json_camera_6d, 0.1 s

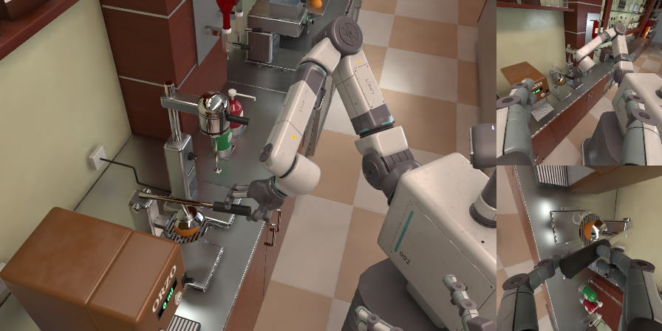R -20 117 1161, -58 41 70, -75 -61 -26, 51, tips 0 -35 145, 12 34 147, -12 34 146. L 225 191 615, -37 -41 83, 92 -27 27, 126, tips 0 75 145, 12 -74 147, -12 -74 147. Camera 2203, 1 -69 -72
{"right": {"position": [-0.020, 0.117, 1.161], "rotation": [-0.319, 0.680, -0.660, -0.751, -0.607, -0.262], "gripper": 0.051, "thumb": [0.000, -0.035, 0.145], "index": [0.012, 0.034, 0.147], "middle": [-0.012, 0.034, 0.146]}, "left": {"position": [0.225, 0.191, 0.615], "rotation": [-0.117, -0.869, -0.481, 0.922, -0.275, 0.273], "gripper": 0.126, "thumb": [0.000, 0.075, 0.145], "index": [0.012, -0.074, 0.147], "middle": [-0.012, -0.074, 0.147]}}

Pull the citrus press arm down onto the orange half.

{"right": {"position": [-0.016, 0.116, 1.160], "rotation": [-0.320, 0.679, -0.661, -0.757, -0.603, -0.253], "gripper": 0.082, "thumb": [0.000, -0.052, 0.145], "index": [0.012, 0.052, 0.146], "middle": [-0.012, 0.050, 0.146]}, "left": {"position": [0.225, 0.191, 0.615], "rotation": [-0.116, -0.869, -0.481, 0.922, -0.274, 0.274], "gripper": 0.126, "thumb": [0.000, 0.075, 0.145], "index": [0.012, -0.074, 0.147], "middle": [-0.012, -0.074, 0.147]}}
